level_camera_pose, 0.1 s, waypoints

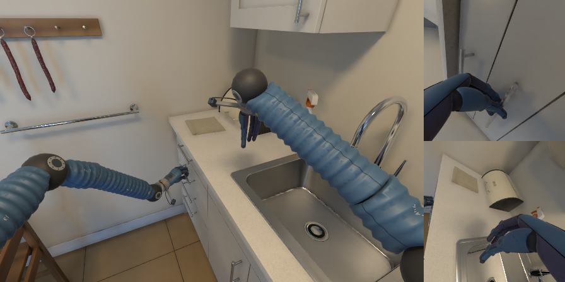R 113 354 595, 0 100 0, 36 0 93, 29, tips 15 20 144, 23 63 142, 6 64 142, -10 65 137. L -153 796 928, 36 59 73, -48 78 -39, 8, tips 13 -28 145, 20 -49 142, 7 -53 143, -10 -44 135. Camera 1457, 0 51 86, 100 0 0
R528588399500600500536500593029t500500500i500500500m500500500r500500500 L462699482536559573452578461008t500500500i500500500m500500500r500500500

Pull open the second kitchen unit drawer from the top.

R529589399500600500536500593029t500499500r500499500 L455699479535559573452578460000t507465495i499521489m499514492r500501499
